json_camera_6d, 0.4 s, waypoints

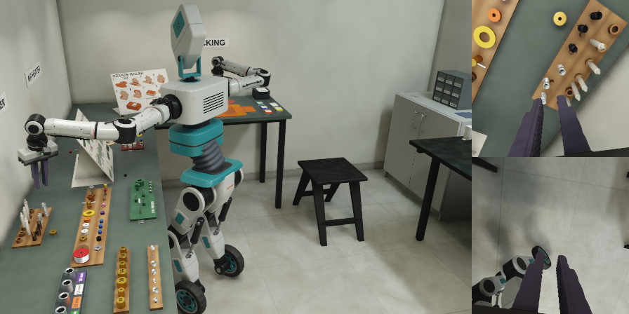R -105 -326 2584, 1 95 32, 97 -8 22, 19. L -748 103 1605, -17 84 51, -62 31 -72, 21. Base. Camera 899, 1 -92 -39
{"right": {"position": [-0.105, -0.326, 2.584], "rotation": [-0.231, -0.306, 0.924, 0.973, -0.080, 0.216], "gripper": 0.019}, "left": {"position": [-0.748, 0.103, 1.605], "rotation": [0.765, 0.440, -0.469, -0.621, 0.315, -0.718], "gripper": 0.021}, "base": [0.000, 0.000, 0.000]}

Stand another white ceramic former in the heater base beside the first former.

{"right": {"position": [-0.106, -0.326, 2.584], "rotation": [-0.230, -0.306, 0.924, 0.973, -0.081, 0.216], "gripper": 0.019}, "left": {"position": [-0.806, 0.148, 1.584], "rotation": [0.816, 0.434, -0.382, -0.537, 0.326, -0.778], "gripper": 0.021}, "base": [0.000, 0.000, 0.000]}
